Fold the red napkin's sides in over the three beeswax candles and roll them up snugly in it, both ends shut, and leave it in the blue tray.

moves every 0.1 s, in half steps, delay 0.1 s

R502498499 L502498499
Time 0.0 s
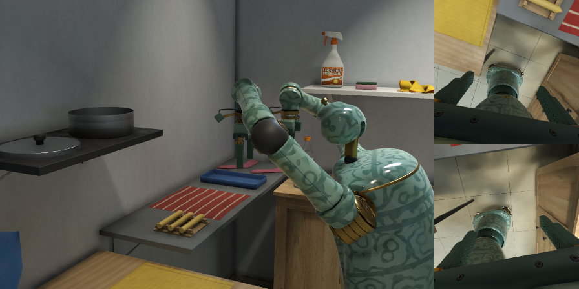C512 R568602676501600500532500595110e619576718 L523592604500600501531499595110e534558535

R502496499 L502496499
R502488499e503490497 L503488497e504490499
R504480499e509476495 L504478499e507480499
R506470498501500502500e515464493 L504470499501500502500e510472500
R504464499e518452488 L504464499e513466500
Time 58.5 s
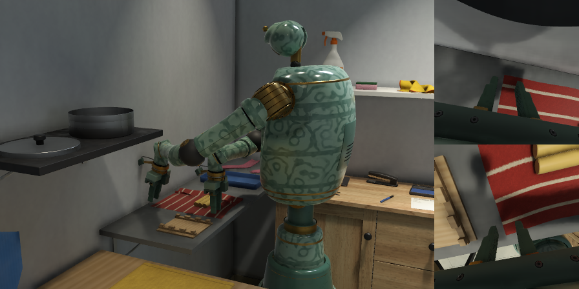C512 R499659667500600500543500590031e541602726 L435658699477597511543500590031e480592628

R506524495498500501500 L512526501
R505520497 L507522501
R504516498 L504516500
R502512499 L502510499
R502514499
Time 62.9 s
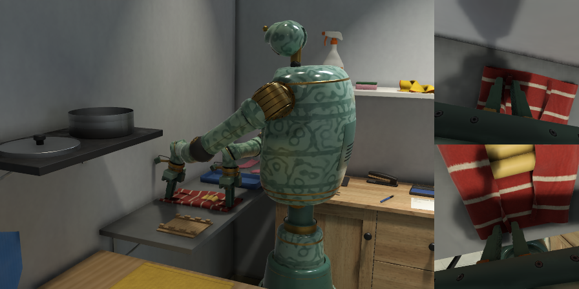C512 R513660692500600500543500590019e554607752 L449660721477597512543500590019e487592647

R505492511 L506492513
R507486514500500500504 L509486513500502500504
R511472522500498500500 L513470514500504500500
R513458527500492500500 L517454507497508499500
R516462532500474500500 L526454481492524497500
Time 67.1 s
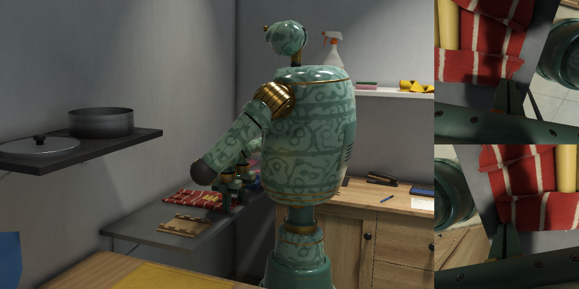C512 R524663712499600500410499543003e569605770 L509664683500600500590500457002e490603613

R505508502 L503508496
L503506496
R504506503
R507504501 L506502495
R511502499 L510500493
R516496497 L514494493
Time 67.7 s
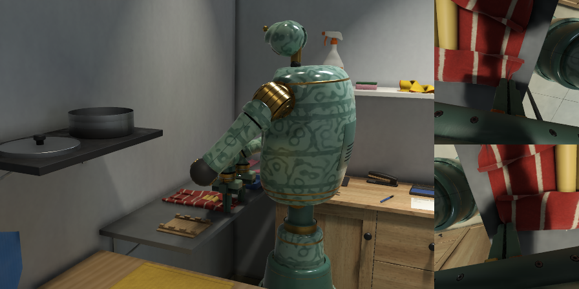C512 R525663712499600500410500543002e570605771 L510664683500600500590500457002e490603612

R521492492 L518488491
R520488490 L518484491
R518484491 L516484492
R513488494 L514488493
R509492496 L509492496
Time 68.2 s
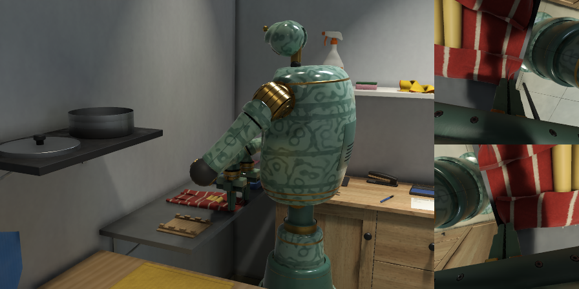C512 R529660710500600500410500543002e570605771 L514660681500600500590500457002e490603612

R505496497 L505496497
hold
hold
hold
R493488504499500498500 L493488504499500498500
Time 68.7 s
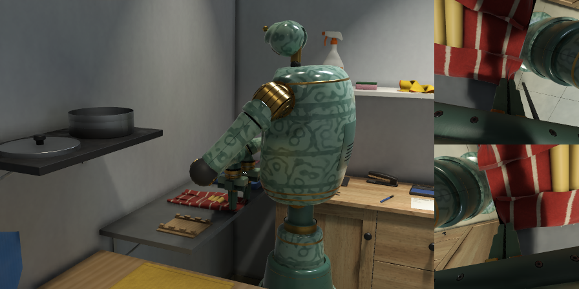C512 R530659710500600500410500543002e570605771 L515660680500600500590500457002e490603612

R483472511498502496500 L483472506498500496500
R469456519496502493500 L468458511496500493500
R457448526495500489500 L457448517495500489500
R447450528493500486500 L447450524493500486500
R438460533494500483500 L438460528492500484500e473468527
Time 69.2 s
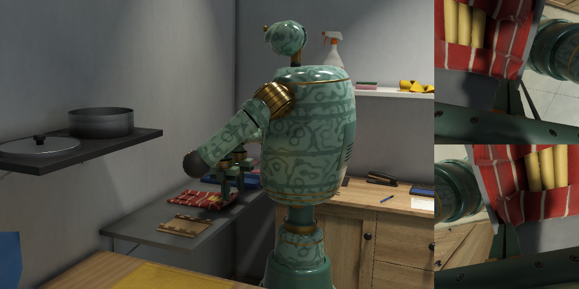C512 R522649715507600497410507544002e564599774 L507650684507600497590492457002e484597614

R434474534491500482500 L433476531491500482500
R432490533490500480500 L431490532490500480500
R434508533489500478500e460490473 L431508532489500478500
R440524532491500478500e461500461 L436524529489500478500
R451536526492500479500 L450536525490500480500
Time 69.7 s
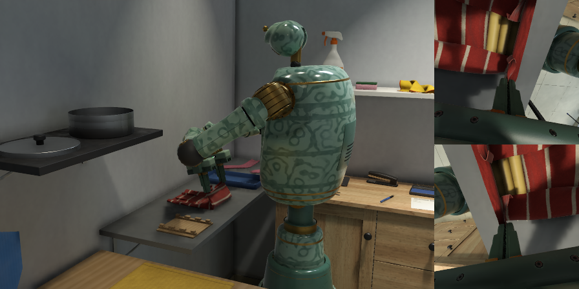C512 R504646724526596487414529542002e552592772 L489647692527595487586470459002e479590625

R463540520491500482500 L462542519491502482500
R476534514494502487500 L474538511494500487500
R487526509498500492500 L487526504495500494500
R495514504500500496500 L496514500
R501504502500500500500 L500504500500500500500
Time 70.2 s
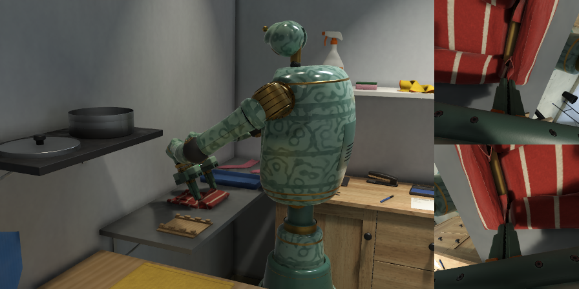C512 R496655728539590481419544539002e543592761 L481655696540590481581456461002e482591638

hold
hold
R495500503499500498514 L494500501498500501514
R488502503 L487500504
R488504503502498499500 L487502504
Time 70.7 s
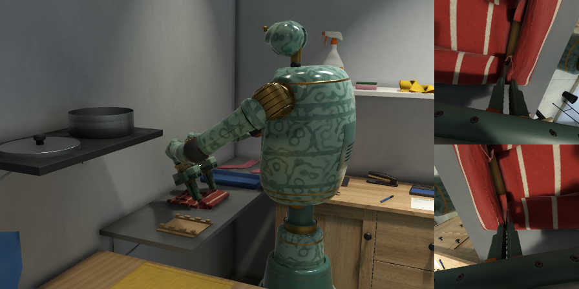C512 R495655728539590480419544539016e542592760 L480655697539590481581456461016e483591639

R491508504 L491508504
R487514506502500504500 L487516506502500504500
R482520509504500507500 L482520509504500507500
R477518511506500513500 L477516511506502513500
R469506515509500518500 L469506515509500518500
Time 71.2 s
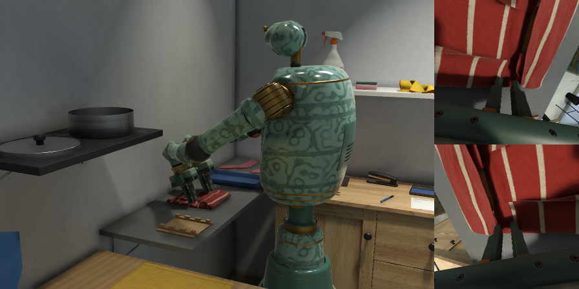C512 R491659730537591483418540540016e540592756 L475659699536592482582460460016e484591643

R462486519512500525500 L462486519512500525500
R452466521513500531510 L453466523515500531510
R439460530515500535500 L439460530516500532500
R428466535516500532509 L428466535516500532504
R426490536512500525500 L426488536513500527500
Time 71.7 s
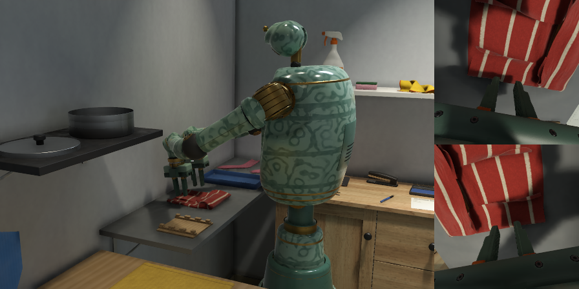C512 R475652738508600496410509543029e540589761 L460652706508600496590491457030e481587641

R434510533508500516500 L431510532509500518500
R453520523504498509500 L452520524
R471520514 L471520514
R487512506 L487512506501500502500
hold
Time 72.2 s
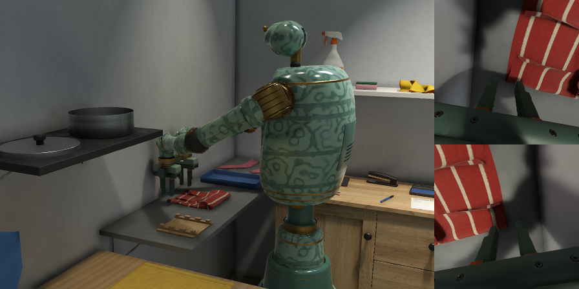C512 R463656743500600500410500543029e534586753 L448656712501600500590499456030e483585650

hold
hold
R504508500 L504508500
R507516501500502500500 L508516498
R512524501 L511524499
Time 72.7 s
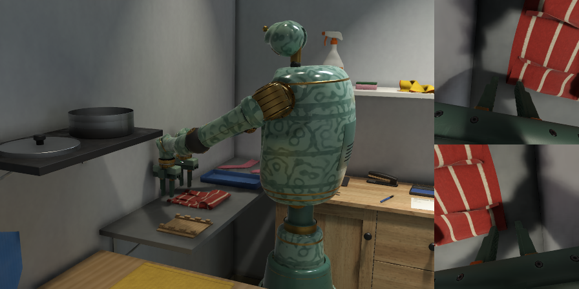C512 R464657743500600500410500543029e534586753 L448657712500600500590500457030e484585650

R514528502 L513528498
R512526501 L511526499
R506520499 L506522499
R501514497 L502514499
R502510499 L502514499
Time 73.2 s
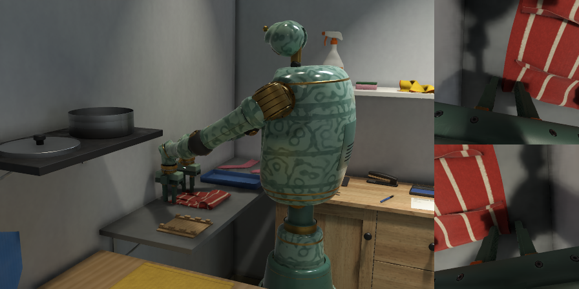C512 R466663744500600500410500544029e536589753 L450663712500600500590500456030e486587652

R502512499
hold
hold
R500510500500500500486 L502512499500500500485
R500510500500500500471 L502510499501500502470
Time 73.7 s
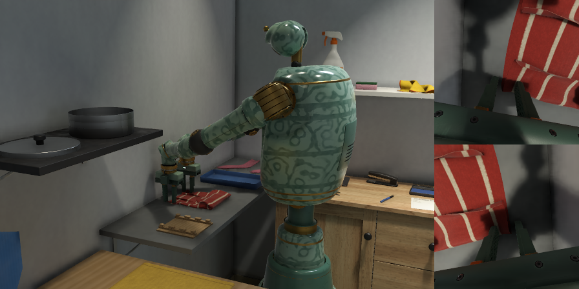C512 R466663744500600500410500544028e535588752 L450663712500600500590499456030e486587653

hold
R501508502
hold
hold
hold
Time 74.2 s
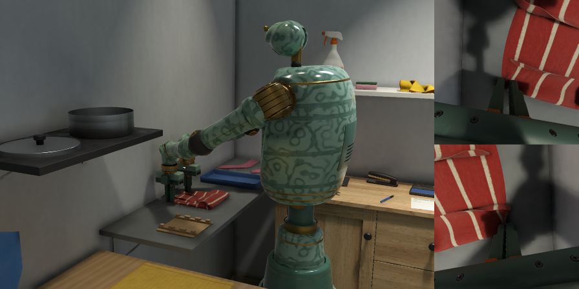C512 R466663743500600500410500544002e535589752 L451663712500600500590500456002e486587652

hold
L498508496
hold
R501506502
R501504502 L499506498
R503500501 L499500498
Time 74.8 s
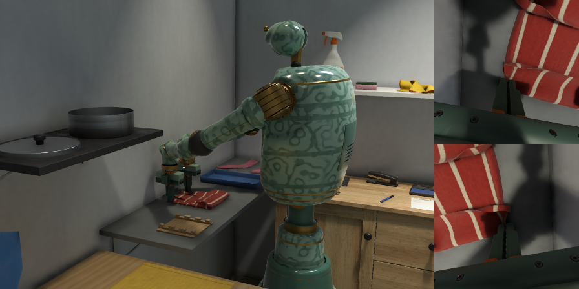C512 R466663743500600500410500544002e536589753 L451663712500600500590500456002e486588651

R504496500 L502496495
R506486499 L506486495
R509478496 L509478496
R509480496 L506480495
R505486497 L505486497
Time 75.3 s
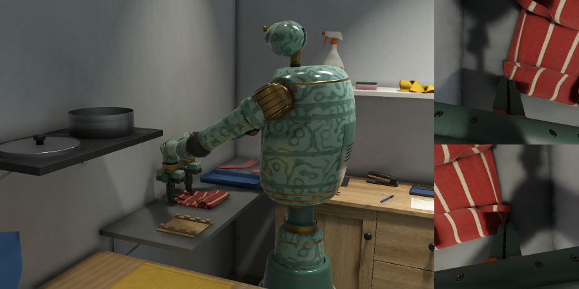C512 R467660743500600500410500544002e538589756 L452660711500600500590501456002e484588647

hold
hold
hold
R510482497501502502500 L509482496
R521462492 L517462489501498502500
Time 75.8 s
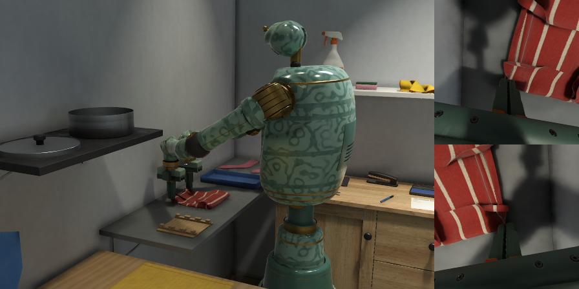C512 R468657743500600500410500544002e539590758 L453657710500600500590500456002e483588645

R533440486502500504500 L531438481502498504500
R546424480503500505500 L543420474502500504500
R558422474504500503500 L556422468502500504500
R569432468503500501500e529480550 L567432465501500502500
R577444462502500504500 L577442462501500502500
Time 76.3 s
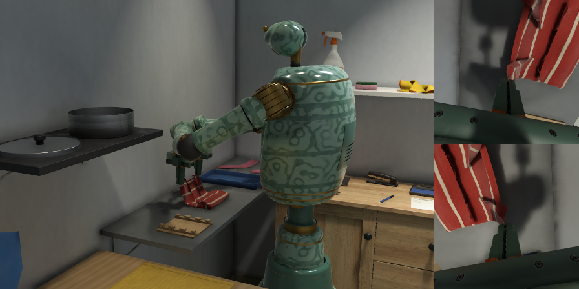C512 R480640738495600502410495544002e546589769 L464640704495600502590505457002e478587632

R584456459502500504500 L584454459501500502500
R590474456502500504500 L590476456502500504500
R592494455502500504500 L592496457502500504500
R592516455504500503500 L592514457500500504500
R587530455504498505500e531530500 L589530459501500506500
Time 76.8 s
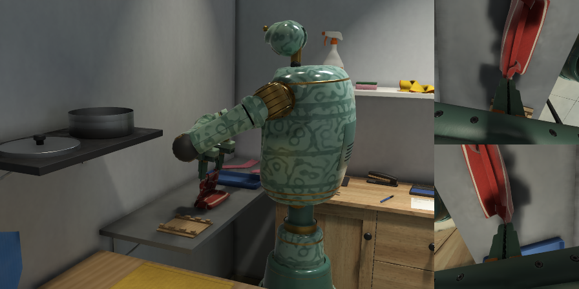C512 R503633726490599505411489544002e555586779 L487633693491599505590510457002e475585620

R578548459503498505500e538546490 L582548462503500505500
R570562466502500504500 L573562467502500504500
R557568472502500504500 L557566474502500504500
R543566479 L542566482
R529562486501500502500 L529562486503500501500
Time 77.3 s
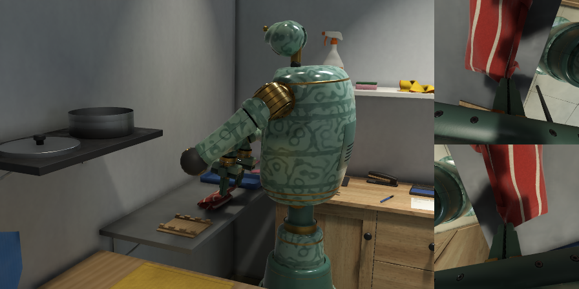C512 R522649717486599507411484543002e565597777 L506649684486599506589515457002e482595615

R518556491502500504500 L520556490504500503500
R513542494 L513542494
R509528496 L507528496
R504514500 L504514498
R502504499
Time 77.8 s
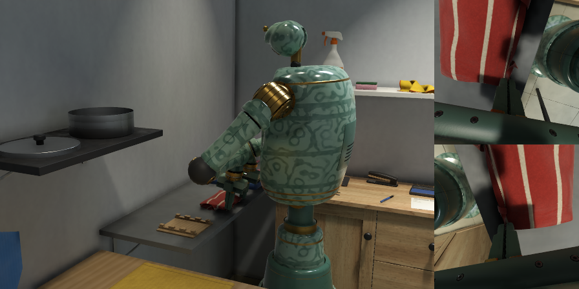C512 R526661715484598508412482543002e571603774 L510661682485599508589517457002e488602611

hold
hold
R506496499498498501514 L505498497498500501515
R510494497 L510498493
R508496498 L509498496501500502500
R502496499500500500503 L504496498
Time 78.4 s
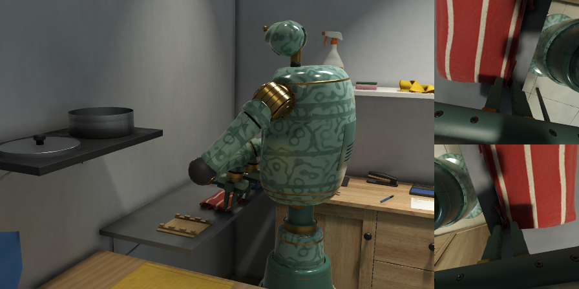C512 R527660715484598507411482543016e572603774 L511661681485599507589517457017e489602611

R500486500 L500486500499500498500
R497470499499500498511 L497470499498500496508
R486454498497500495500 L489454492498500496500
R471446494496500493522 L475446481498500496504
R444454485498500492500 L454458460
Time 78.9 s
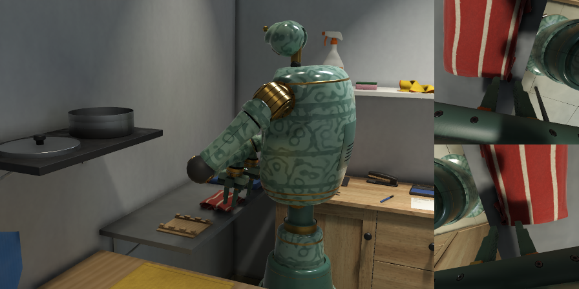C512 R526652715486599506411485543044e567600775 L510653680486599507589515457029e485598609

R418470478498500492526 L435472440498500501500
R408484472495500489500 L426484427501500506500
R411494473493500486512 L426490427504500509500
R429500477494500487500 L442494441504500507500
R452502484495500494500 L463498460501500506500
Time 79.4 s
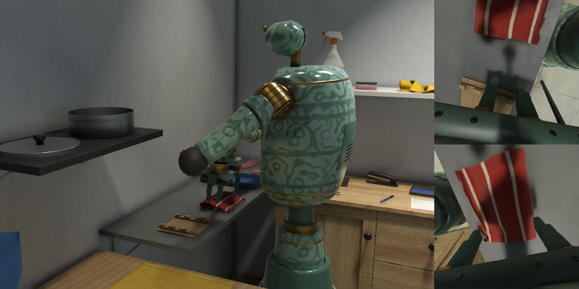C512 R506647709496600502410496543091e551596767 L493647665484598508589518457029e483588590

R477502494496500497500 L481500480500500504500
R493500499
L500498500
hold
R502502499501500502500
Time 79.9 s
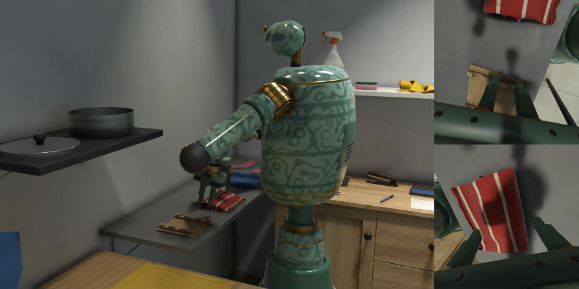C512 R499647706500600499410500543091e546595762 L488647659481598509588521457029e484584583

R503512501504500507500
R503522501505502511500e517522494
R502536499508502516500
R502546499509500518497
R503546501507498514500
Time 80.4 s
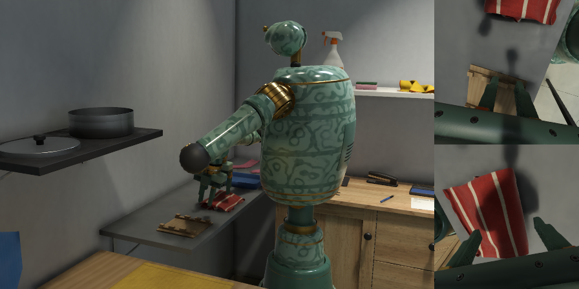C512 R499653706490599504411490544091e551601760 L488647659481598508588521458029e484585583

R503538501504500507500
R502526499
R499516498501500502488
R500508500
R500504500500500500490
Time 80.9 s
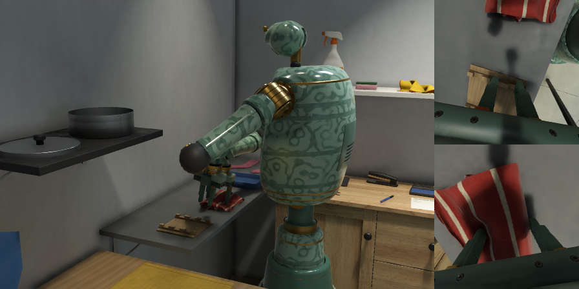C512 R499661706485599507411484543075e553603759 L488647659481598508588521458029e484585583

hold
R501504502500500500490
R501504502500500500490
R501504502500500500490
R500504500501500502490
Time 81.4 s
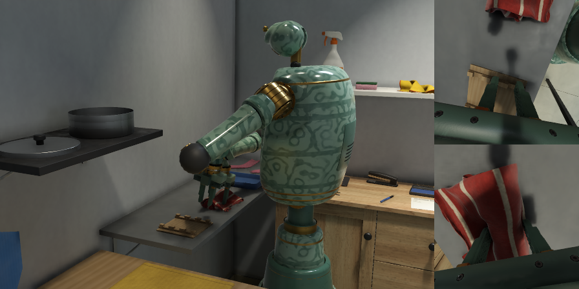C512 R499662706486599507411484543055e553603759 L488647659481598508588521458029e484585583

R500504500501500502497
hold
hold
R500500500498500496507
R500498500496500491500
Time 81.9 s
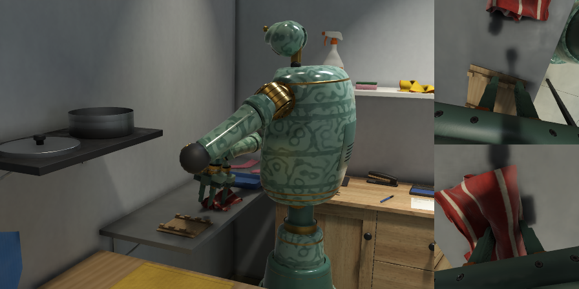C512 R499662706486599507411484543044e553604759 L488647659481598508588521458029e484585583

R500492500494500487500
R501486502494500487496
R502484499494500487500
R502486499495500489490
R500490500496500493500
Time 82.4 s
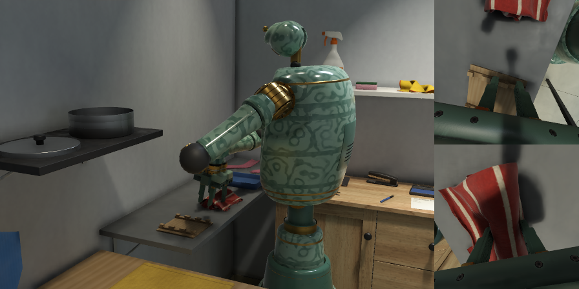C512 R499660706496600501410496543047e551602759 L488647659481598508588521458029e484585583

R500496500498500496490
R498496501500500500490
R498502501502500499490
R500500500502500499490
R502502499500500500490
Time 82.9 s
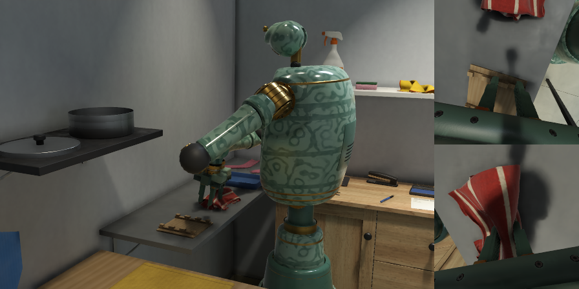C512 R499658706500600500410500543023e549600759 L488647659481598508588521458029e484585583

R503502501501502502490
R503502501501502502490
R502502499500500500500
hold
hold
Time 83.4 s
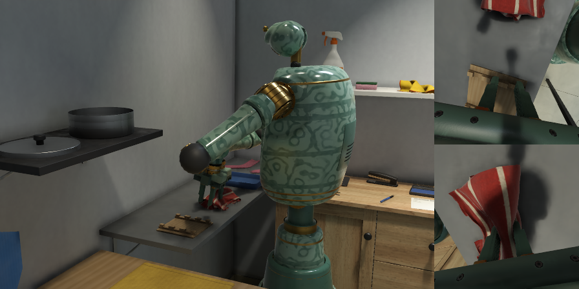C512 R499658706500600500410500544022e550600759 L488647659481598508588521458029e484585583

R500492500
R500478500
R501454502500498500500
R501438506500494500500
R504440522499482503500
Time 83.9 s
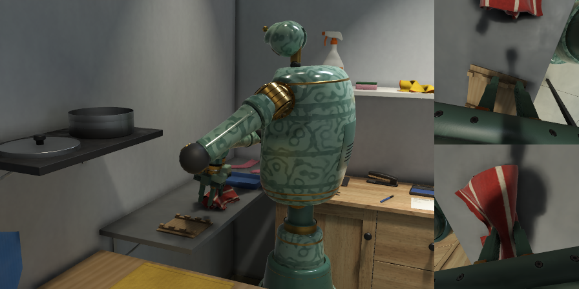C512 R499653706499600500410499543022e548598761 L488647659481598508588521458029e484585583

R506450544498466505500
R509468564498450505500e539490552
R511484577498438505500
R513490581497434508500
R512492579497434508500
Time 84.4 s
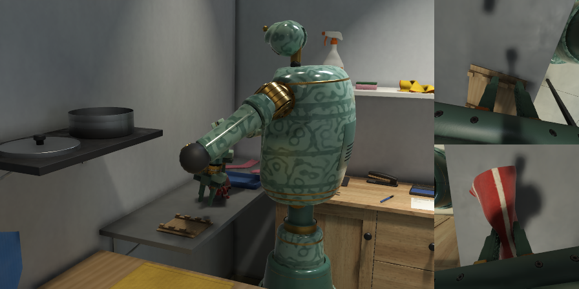C512 R501642720495600497400495507022e555594773 L488647659481598509588521457029e484584583

R512492579499434507500
R511490581499434507500
R513490581497434508500e558488536
R513490581497434508500e556488533
R515490580497434508500e550484529
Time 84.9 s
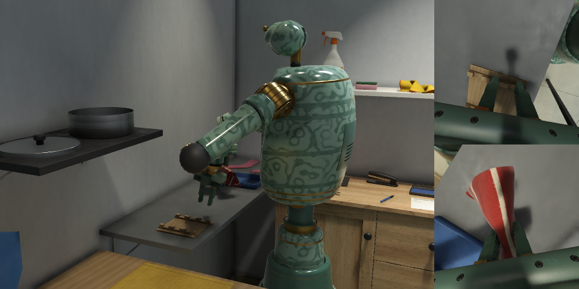C512 R504639745490599488419485443022e575590788 L488647659481598509588521458029e484584583

R514492578497436508500
R518502573497448508500
R520512568495462507500
R518518549494478505500
R513516531495492504500
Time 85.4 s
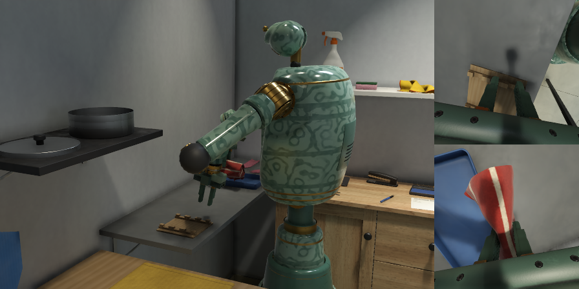C512 R508640764489597480454477414022e585587793 L488647659481598509588521458029e484584583

R509510513
R504502503
R500498500500500500500
hold
hold
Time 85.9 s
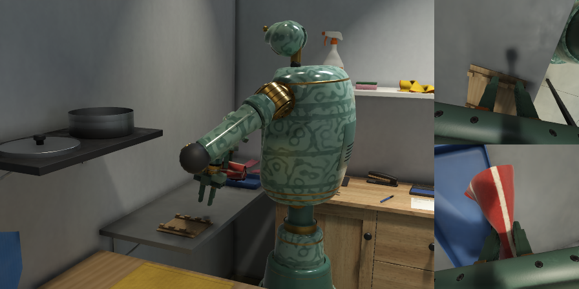C512 R510643768488597478457475413022e588587793 L488647659481598508588521458029e484584583

hold
hold
hold
hold
hold
R504504505496498502500
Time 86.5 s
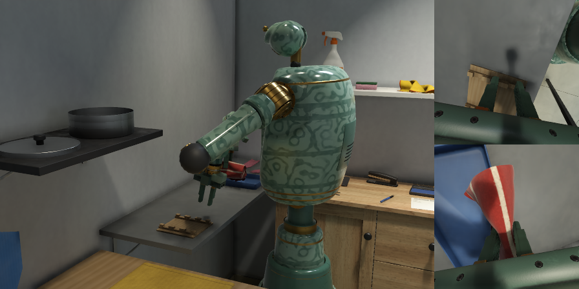C512 R510642768488597477457474413022e588587793 L488647659481598508588521458029e484585583

R509514513492498502500
R514524524487498504500
R519530535486498507500
R523528542486498507500
R524524544489498505500
